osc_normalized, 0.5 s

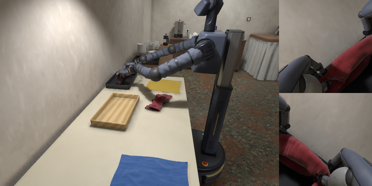R 757 -157 870, 41 17 -89, 86 24 44, 0, tips 25 41 123, 19 55 127, 5 40 122, -13 47 121, -28 49 109. L 735 7 868, 45 -7 -89, -89 4 -45, 0, tips 19 -47 120, 21 -65 127, 3 -49 126, -13 -67 121, -28 -69 109. Base. Camera 142 1292 1409, 27 -85 -44, -95 -30 -1

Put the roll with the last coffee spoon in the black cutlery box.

[0.095, 0.008, -0.093, -0.001, -0.024, -0.002, 1.00, 0.000, 0.000, 0.000, 0.000, 0.000, 0.000, 0.000, 0.000, 0.000, 0.000, 0.000, 0.000, 0.000, 0.000, 0.000, 0.095, 0.010, -0.095, -0.004, -0.024, 0.002, 1.00, 0.000, 0.000, 0.000, 0.000, 0.000, 0.000, 0.000, 0.000, 0.000, 0.000, 0.000, 0.000, 0.000, 0.000, 0.000, 0.000, 0.000, 0.000]
